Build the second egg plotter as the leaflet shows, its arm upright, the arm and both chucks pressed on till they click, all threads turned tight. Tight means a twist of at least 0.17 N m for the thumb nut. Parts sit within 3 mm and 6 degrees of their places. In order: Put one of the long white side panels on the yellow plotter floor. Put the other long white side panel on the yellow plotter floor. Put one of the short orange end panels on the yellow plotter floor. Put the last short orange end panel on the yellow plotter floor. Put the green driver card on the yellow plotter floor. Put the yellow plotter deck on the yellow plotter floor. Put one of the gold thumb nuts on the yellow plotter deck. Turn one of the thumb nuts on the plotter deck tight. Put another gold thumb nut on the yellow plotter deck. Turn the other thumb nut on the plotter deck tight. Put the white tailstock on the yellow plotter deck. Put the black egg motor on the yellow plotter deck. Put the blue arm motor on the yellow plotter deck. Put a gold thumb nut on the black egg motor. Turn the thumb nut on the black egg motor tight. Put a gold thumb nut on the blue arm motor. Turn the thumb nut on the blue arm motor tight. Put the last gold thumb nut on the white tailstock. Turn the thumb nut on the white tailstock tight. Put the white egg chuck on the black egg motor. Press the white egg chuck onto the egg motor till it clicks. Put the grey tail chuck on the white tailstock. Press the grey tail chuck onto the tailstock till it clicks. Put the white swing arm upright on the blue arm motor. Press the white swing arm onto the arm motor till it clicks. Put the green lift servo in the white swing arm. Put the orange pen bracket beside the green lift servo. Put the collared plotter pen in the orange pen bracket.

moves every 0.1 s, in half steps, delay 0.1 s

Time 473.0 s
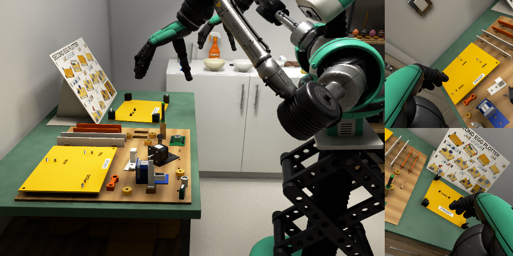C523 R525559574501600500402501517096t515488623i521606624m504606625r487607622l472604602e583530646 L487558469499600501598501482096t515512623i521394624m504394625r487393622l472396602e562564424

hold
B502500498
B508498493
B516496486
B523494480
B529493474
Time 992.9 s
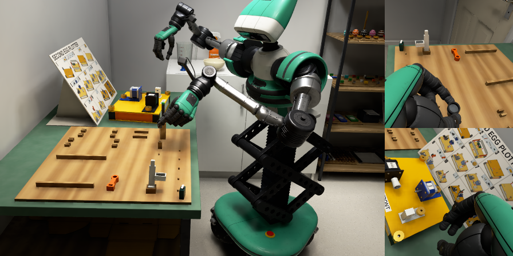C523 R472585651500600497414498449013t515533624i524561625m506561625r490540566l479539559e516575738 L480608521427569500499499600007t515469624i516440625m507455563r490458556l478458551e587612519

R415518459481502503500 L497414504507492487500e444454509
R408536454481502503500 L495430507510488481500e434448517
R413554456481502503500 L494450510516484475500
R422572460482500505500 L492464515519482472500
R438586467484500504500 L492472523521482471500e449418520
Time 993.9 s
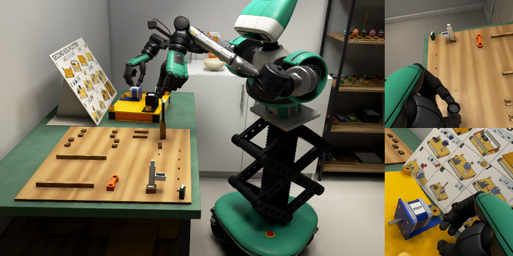C523 R442614636496597474414483452013t515533624i524561625m506561625r490540566l479539559e509582732 L478587531458590509469476592007t515469624i516440625m507455563r490458556l478458551e565576527

R498518501 L490486549530482480500e472428553
R501516502e502502504 L491490555530482480500e469438562
R502516499 L489490560531482481500e470448568
R502522499 L487494566532482483500e466460572
R500522500 L486494573534482487500e466466572
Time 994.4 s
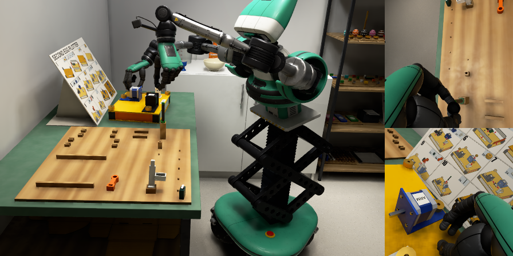C523 R442620636495596473414482452013t515533624i524561625m506561625r490540566l479539559e509584733 L476585544472592528449462577007t515469624i516440625m507455563r490458556l478458551e557559542

R501520502 L487498577534482487500e467476579
R500514500 L488494579533482489500e470482577
R500516500 L486498580531484490500e472492576
Rt499498501 L483500584532484492500e475502572
L482500593536484495500e476504562
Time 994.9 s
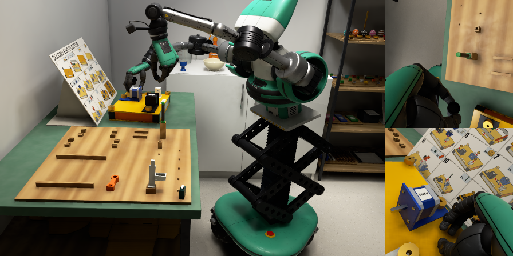C523 R442621636495596473414482452010t516536623i524561625m506561625r490540566l479539559e509585733 L473584565476584548434449556007t515469624i516440625m507455563r490458556l478458551e549553561

L481502601538482496500
Rt499496501 L481506605538482496500
Rt498495502 L480512608538482496500
Rt498495502 L481516610538484498500e507502474
Rt498495502 L483522609536484499500e506510460
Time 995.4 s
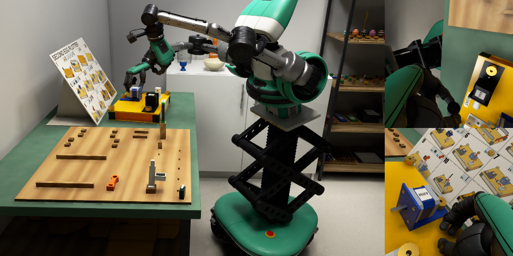C523 R442621636495596473414482452010t516535624i524561625m506561625r490540566l479539559e509585733 L469584592469568567425439527007t515469624i516440625m507455563r490458556l478458551e546555570

L485528603530486502500e503516458
Rt498494501 L487540586522492502500e498526467
Rt498494501 L491556568512496501500e493536474
Rt498493501e501502502 L495576546e489548474
L497590529502502499500e491548475
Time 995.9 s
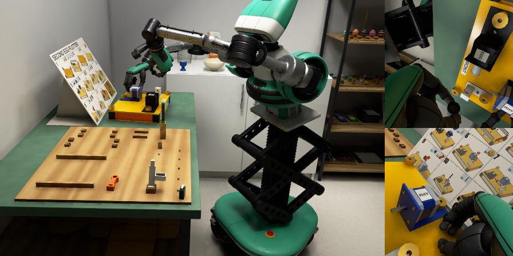C523 R442621636495596473414482452011t515535624i524561625m506561625r490540566l479539559e509585733 L466593614463555575424436509007t515469624i516440625m507455563r490458556l478458551e545560563

L500594513
Rt498492502 L499586507500502500500
L498566501
L498544501
Rt498492502 L500522500
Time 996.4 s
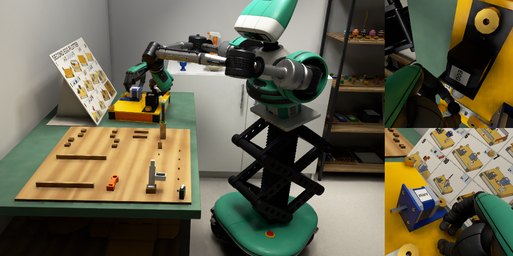C523 R442621636495596472414482452011t515535624i524561625m506561625r490540566l479539559e509584733 L467613617464554576424436510007t515469624i516440625m507455563r490458556l478458551e544570558

hold
hold
Rt498491501 Lt502486496i502512496r500499500
hold
hold
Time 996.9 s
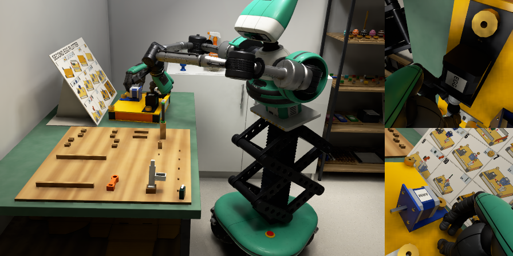C523 R442621636495596472414481452011t515534624i524561625m506561625r490540566l479539559e509584733 L467615617464554576424435510006t515469624i516440625m507455563r490457556l478458551e544571557

Rt498491502
L496502500
Rt498490502 L493502499
hold
Rt498490502
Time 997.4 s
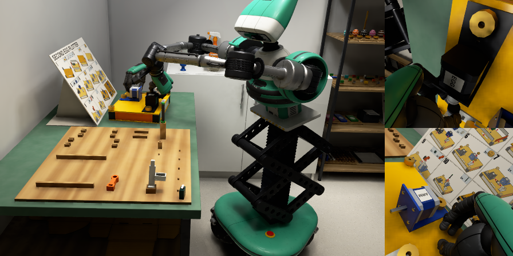C523 R442621636495596472414481452012t515534624i524561625m506561625r490540566l479539559e509584733 L466615617464554576424436510006t516469624i516440625m507455563r490457556l478458551e544571558

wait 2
L502502504
L504502507500498500500
L507502512
Rt497489502 L505502513500496500500
Rt497489503 L502502512
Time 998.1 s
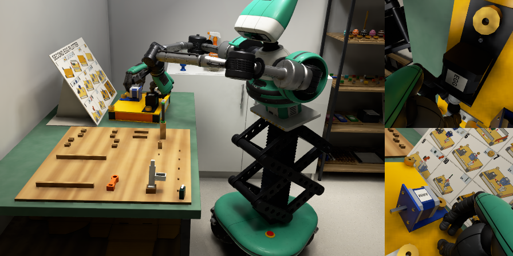C523 R442621636495596472414481452012t515534624i524561625m506561625r490540566l479539559e509584733 L467615618463554576424435510006t516469624i516440625m507455563r490457556l478458551e544571557

L498502510
L499502507
hold
hold
L497500499
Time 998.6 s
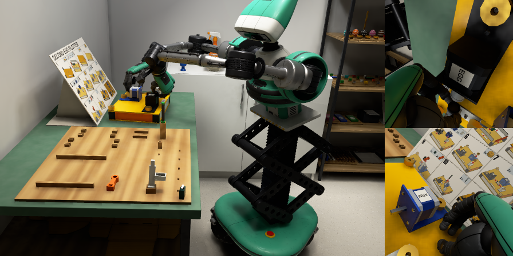C523 R442621636495596472414481452012t515534625i524561625m506561625r490540566l479539559e509584733 L468616620462554575424435509006t516469624i516440625m507455563r490457556l478458551e544571557

hold
Rt498488501 L497500504
L498500510
L499500516500502500500
L500500518
L499500514t500493498i501506498
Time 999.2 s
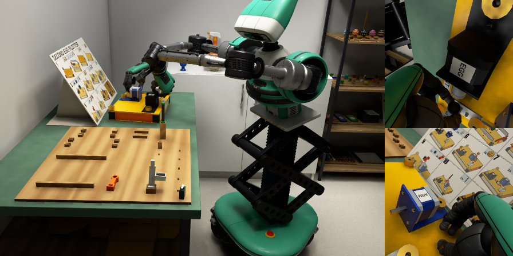C523 R442621636495596472414481452012t515534624i524561625m506561625r490540566l479539559e509584733 L468615622463554575424435509006t516469624i516440625m507455563r490457556l478458551e544571558

Lt500501500i500501500
Li500499500
Lt500502500i500499500
Lt500502500i500498500
Lt500503500i500498500
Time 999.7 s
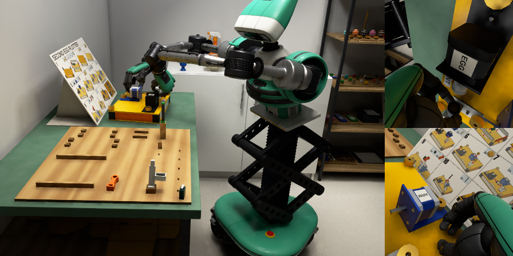C523 R442621636495596472414481452012t515534624i524561625m506561625r490540566l479539559e509584733 L468615624463554575424435509010t516471624i516438625m507455563r490457556l478458551e543571559

Li500496500
Li500497500
Li500497500m500500502r500502503l500502503
Lm500502507r500503504l501503505
L497500495t499501500m499501509r500501505l501503505
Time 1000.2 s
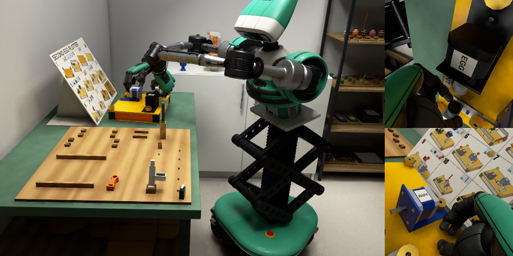C523 R442621636495596472414481452012t515534624i524561625m506561625r490540566l479539559e509584733 L468615624463554575424435509014t516474624i516433625m507455564r490458557l478459552e543571559

L496500488501502497500i499499500m499501507r500501503l501501505
L492502481m499500505r500500502
L492502481503502496500m500500502r500500502l500500503
L493502483m500499502r500500502
Rt497489502 Lm500499501r500500502
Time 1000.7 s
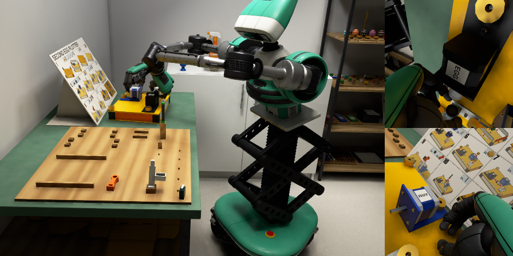C523 R442621636495596472414481452012t515534624i524561625m506561625r490540566l479539559e509584733 L467615620465554577423437510015t515474624i515432626m506457573r490459563l479461558e543572559

Lr500500502
Lr500500502
Lt500495500i500506500r500500502
hold
Li500506500
Lt500496500i501506500
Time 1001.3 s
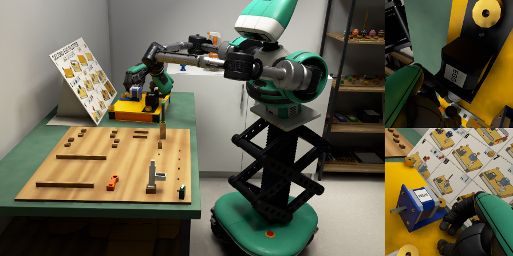C523 R442621635495596472414481452012t515534624i524561625m506561625r490540566l479539559e509584733 L467615620465554577423437510009t515470624i515437626m506456574r490460566l478461559e543572559

Lt500496500i501506500
Lt500496500i501506500
Lt500496500i501506500
Lt500496500i501506500
Rt498490502 Lt500496500i501506499
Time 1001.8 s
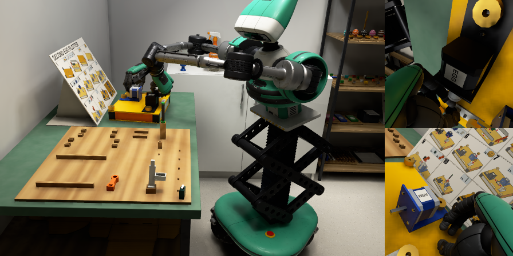C523 R442621636495596472414481452012t515534624i524561625m506561625r490540566l479539559e509584733 L467615620465554577423437510000t515465624i516445626m506456574r490460566l478461559e543572559

Lt500496500i500504499
L497500504t500496500
L498500510t500495500
L499502516t500497500
L500502518t500494498i501506498m500500499r500500499
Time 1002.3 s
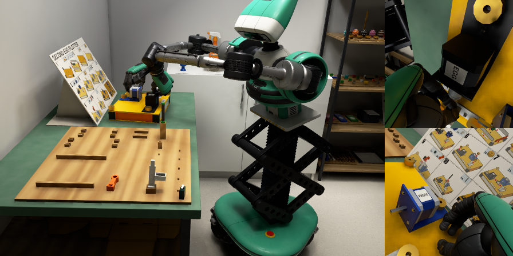C523 R442621636495596472414481452012t515534624i524561625m506561625r490540566l479539559e509584733 L467615621465554577423437510000t515461625i517448626m506456574r490460566l478461559e543572559

L500500521500502500500t500495498m500500497r500500497l501500498
L502502526t500491496i502511496e496492514
L502502529m500500497r500500497l501500497
Lt498493497i501508497m500500497r500500497
L501504524t497492497i501508497m500500497l500499498
